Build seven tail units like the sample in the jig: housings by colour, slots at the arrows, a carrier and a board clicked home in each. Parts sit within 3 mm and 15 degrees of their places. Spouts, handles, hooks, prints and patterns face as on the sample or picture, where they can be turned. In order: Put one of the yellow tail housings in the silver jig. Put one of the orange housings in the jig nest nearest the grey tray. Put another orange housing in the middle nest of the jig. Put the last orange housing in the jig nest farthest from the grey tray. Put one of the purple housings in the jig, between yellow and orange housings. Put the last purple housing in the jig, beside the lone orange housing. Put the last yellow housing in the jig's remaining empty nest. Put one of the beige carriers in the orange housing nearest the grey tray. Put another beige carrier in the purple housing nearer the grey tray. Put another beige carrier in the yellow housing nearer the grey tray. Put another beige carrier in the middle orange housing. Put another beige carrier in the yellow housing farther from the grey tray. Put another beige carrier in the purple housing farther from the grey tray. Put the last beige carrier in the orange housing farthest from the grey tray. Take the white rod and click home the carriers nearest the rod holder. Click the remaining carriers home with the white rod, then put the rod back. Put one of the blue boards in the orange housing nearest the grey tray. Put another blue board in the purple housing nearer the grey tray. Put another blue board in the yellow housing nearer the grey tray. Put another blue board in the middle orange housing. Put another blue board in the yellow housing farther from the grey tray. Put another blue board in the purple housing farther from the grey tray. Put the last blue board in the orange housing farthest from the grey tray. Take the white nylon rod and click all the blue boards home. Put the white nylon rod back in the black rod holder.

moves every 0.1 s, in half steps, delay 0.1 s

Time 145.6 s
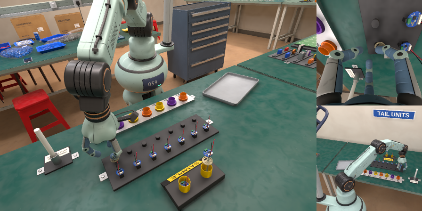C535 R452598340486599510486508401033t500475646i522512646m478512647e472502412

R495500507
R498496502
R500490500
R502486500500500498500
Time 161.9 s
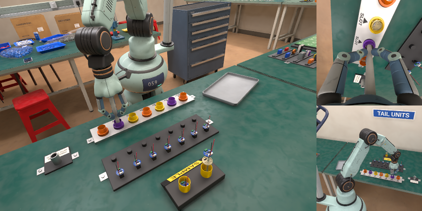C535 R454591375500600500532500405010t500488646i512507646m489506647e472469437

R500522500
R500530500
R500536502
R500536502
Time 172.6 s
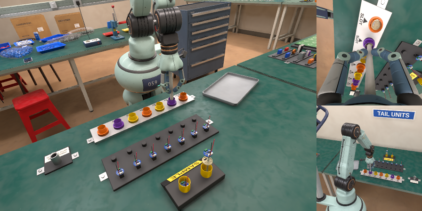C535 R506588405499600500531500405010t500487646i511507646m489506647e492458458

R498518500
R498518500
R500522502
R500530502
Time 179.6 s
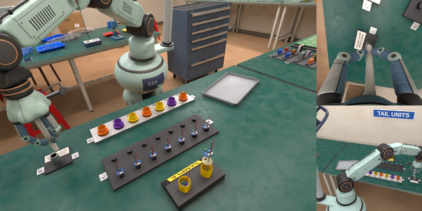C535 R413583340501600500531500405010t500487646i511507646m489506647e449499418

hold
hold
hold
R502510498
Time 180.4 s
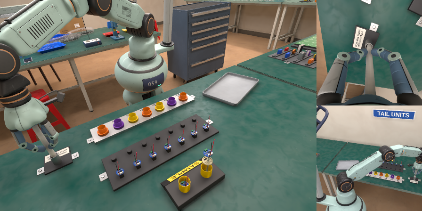C535 R412589339500600500531500405010t500487646i511507646m489506647e447505415

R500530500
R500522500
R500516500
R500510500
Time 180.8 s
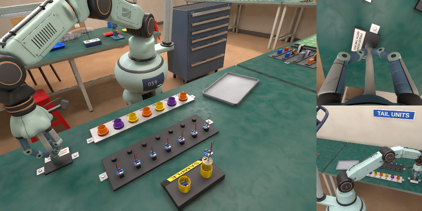C535 R412594339500600500531500405010t500487646i511507646m489506647e446506415

hold
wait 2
Rt500502500i497499499m503498499
Rt500499500i499500500m501500500
Rt500498500i502501500m498501500
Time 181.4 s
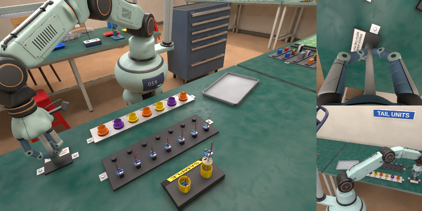C535 R412595339500600500531500405011t500487647i512507646m488507647e446507415

R500500500t500496500i504502500m496502500
Rt500491500i509505500m491505500
Ri507504500m492505499
Rm495503500
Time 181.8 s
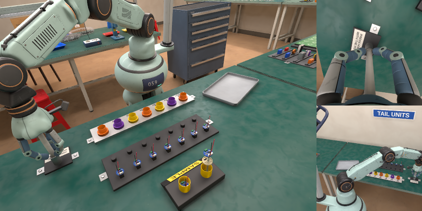C535 R412595339500600500531500405023t500481647i517510646m483509647e446507415

Rm498501500
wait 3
R500498500
R500490500
R500472500
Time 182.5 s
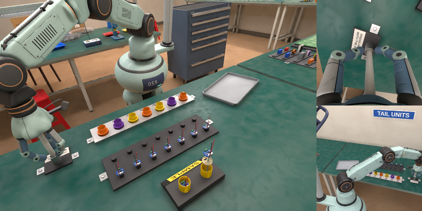C535 R412594339500600500531500405030t500477647i520512646m480511647e446506415

R500448500
R500424500
R500408500
R500398500
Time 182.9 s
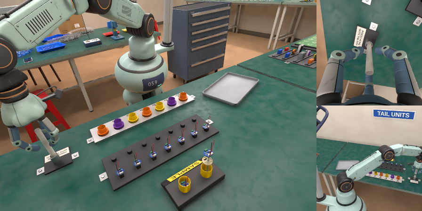C535 R412581339500600499531499405030t500477647i520512646m480511647e447503416

R515418503500494502500
R538452506500486502500
R567482511502476500500t500505500i497498501m505497500
R592498516502468500500
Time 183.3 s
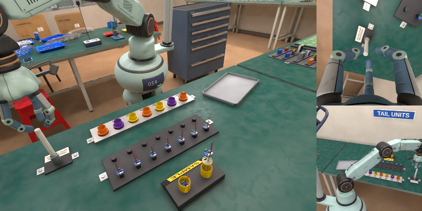C535 R420566340500600500541500409029t500478647i520511646m480511647e452492420

R613506519500462500500t500505500i496498500m505497500
R626510523500458500500t500501499i498499499m502499499
R632510524502456500500t500504498i494497497m506497497
R632510522502452500500t500502500i497498500m502499500
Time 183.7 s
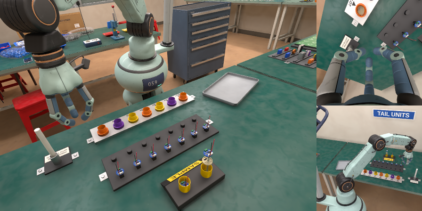C535 R446568345499600500566500425018t500483646i516509646m486508646e467481426

R634512523500448500500t500503500i497498499m504498499
R632510524500448498500t500502500i497498499m504498499
R632508524500448498500t500499501i500500501m499501501
R632510522502448500500
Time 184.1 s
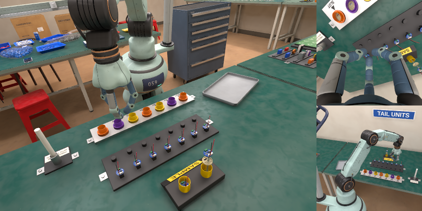C535 R471570349500600499588500452011t500486646i512507645m489506645e477476430

R634510523502448500500
R634510523500448500500
R632508524500450498500
R632510524502452498500
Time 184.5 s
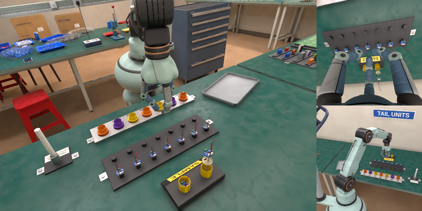C535 R500572354499600499599501490015t500484647i514508647m487508647e489474433

R625508521502456500500
R611508519500460500500
R592508516500464498500
R565508513500470498500
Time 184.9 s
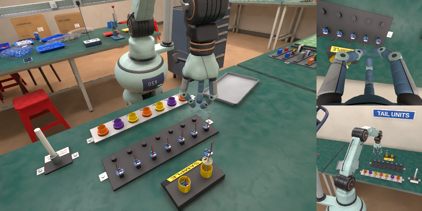C535 R526574359499600500597501522015t500484647i514508647m487508647e500476434

R540506505500478498500
R516502501
hold
R498500500500500500500
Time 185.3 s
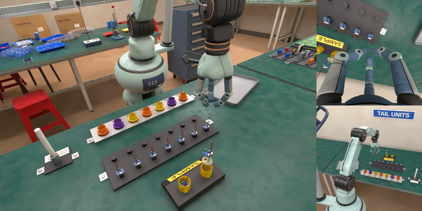C535 R534575360500600500594500535015t500484647i514508647m487508647e504478434

hold
R498510500
R498528500
R498540500500502500500
R496544501
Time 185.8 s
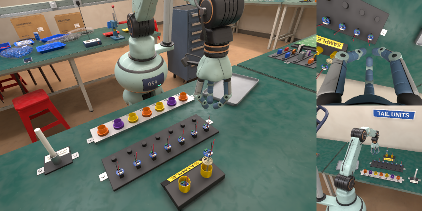C535 R533578360500600500594501535015t500484647i514508647m487508647e504479433

R496540501
R498530500
R500528500
R500530498
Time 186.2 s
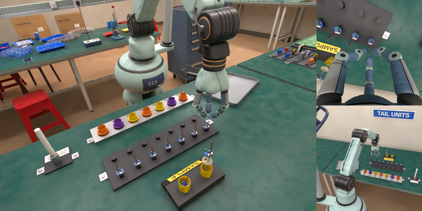C535 R532586360499600500594501534015t500484647i514508647m487508647e505482431

R500530498
R498526498
R498518498
R498512498
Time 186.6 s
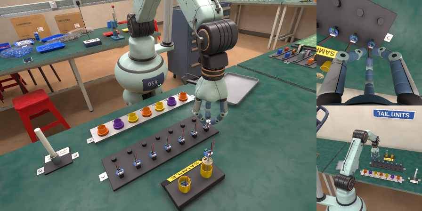C535 R532593360499600500594501534015t500484647i514508647m487508647e505485429

hold
R500502500
Rt500506500i495497500m505497500
hold
